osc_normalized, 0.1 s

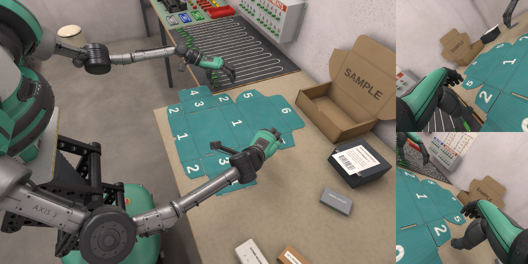R 676 -159 68, 37 27 -89, 72 52 45, 69, tips 15 5 124, 21 89 126, 4 89 125, -12 90 122, -27 92 108. L 684 209 65, 39 -22 -89, -76 46 -45, 70, tips 15 -4 124, 21 -89 126, 4 -89 125, -12 -90 122, -28 -92 108. Base. Camera 358 -539 693, 17 62 -76, 95 -30 -4

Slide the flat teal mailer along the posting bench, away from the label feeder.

[-0.002, -0.006, -0.060, 0.000, 0.000, 0.000, -0.45, 0.000, 0.000, 0.000, 0.000, 0.000, 0.000, 0.000, 0.000, 0.000, 0.000, 0.000, 0.000, 0.000, 0.000, 0.000, 0.000, -0.012, -0.066, 0.000, 0.000, 0.000, -0.45, 0.000, 0.000, 0.000, 0.000, 0.000, 0.000, 0.000, 0.000, 0.000, 0.000, 0.000, 0.000, 0.000, 0.000, 0.000, 0.000, 0.000, 0.000]
